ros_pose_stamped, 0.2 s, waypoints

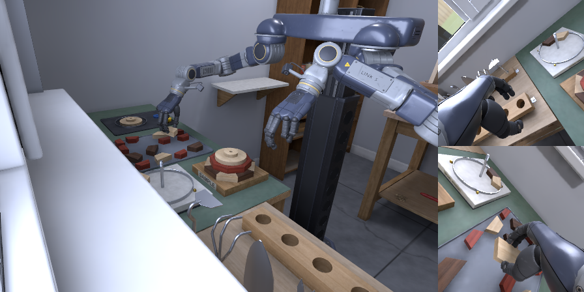R 466 -346 101, 0 0 -100, 95 30 0, 33, tips 15 24 124, 24 72 125, 7 72 125, -10 41 57, -22 41 52. L 409 188 233, 0 0 -100, -100 0 0, 52, tips 15 -14 124, 24 -80 125, 7 -80 125, -10 -40 66, -22 -39 60. Base. Camera 963 642 533, -55 -72 -42, -81 59 4
right_pose: {position: {x: 0.4661, y: -0.3462, z: 0.1013}, orientation: {x: -0.590, y: -0.807, z: 0.002, w: 0.001}}
right_gripper: {position: 0.0334}
right_thumb: {thumb_x: 0.0147, thumb_y: 0.0237, thumb_z: 0.1241}
right_index: {index_x: 0.0244, index_y: 0.0720, index_z: 0.1250}
right_middle: {middle_x: 0.0067, middle_y: 0.0723, middle_z: 0.1251}
right_ring: {ring_x: -0.0099, ring_y: 0.0411, ring_z: 0.0573}
right_little: {little_x: -0.0216, little_y: 0.0406, little_z: 0.0521}
left_pose: {position: {x: 0.4090, y: 0.1877, z: 0.2335}, orientation: {x: 0.708, y: -0.706, z: 0.000, w: 0.001}}
left_gripper: {position: 0.0515}
left_thumb: {thumb_x: 0.0152, thumb_y: -0.0136, thumb_z: 0.1242}
left_index: {index_x: 0.0237, index_y: -0.0798, index_z: 0.1252}
left_middle: {middle_x: 0.0065, middle_y: -0.0804, middle_z: 0.1251}
left_ring: {ring_x: -0.0101, ring_y: -0.0401, ring_z: 0.0664}
left_little: {little_x: -0.0216, little_y: -0.0391, little_z: 0.0597}
base: {forward: 0.0000, left: 0.0000, turn_left: 0.000}

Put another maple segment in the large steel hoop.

right_pose: {position: {x: 0.4838, y: -0.3220, z: 0.1413}, orientation: {x: -0.589, y: -0.808, z: -0.003, w: -0.001}}
right_gripper: {position: 0.0190}
right_thumb: {thumb_x: 0.0194, thumb_y: 0.0649, thumb_z: 0.1058}
right_index: {index_x: 0.0217, index_y: 0.0488, index_z: 0.1181}
right_middle: {middle_x: 0.0054, middle_y: 0.0496, middle_z: 0.1161}
right_ring: {ring_x: -0.0100, ring_y: 0.0419, ring_z: 0.0557}
right_little: {little_x: -0.0210, little_y: 0.0401, little_z: 0.0528}
left_pose: {position: {x: 0.4095, y: 0.1884, z: 0.2333}, orientation: {x: 0.708, y: -0.706, z: 0.000, w: 0.002}}
left_gripper: {position: 0.0506}
left_thumb: {thumb_x: 0.0152, thumb_y: -0.0141, thumb_z: 0.1243}
left_index: {index_x: 0.0237, index_y: -0.0800, index_z: 0.1252}
left_middle: {middle_x: 0.0065, middle_y: -0.0799, middle_z: 0.1250}
left_ring: {ring_x: -0.0101, ring_y: -0.0409, ring_z: 0.0659}
left_little: {little_x: -0.0211, little_y: -0.0391, little_z: 0.0604}
base: {forward: 0.0001, left: -0.0001, turn_left: 0.000}
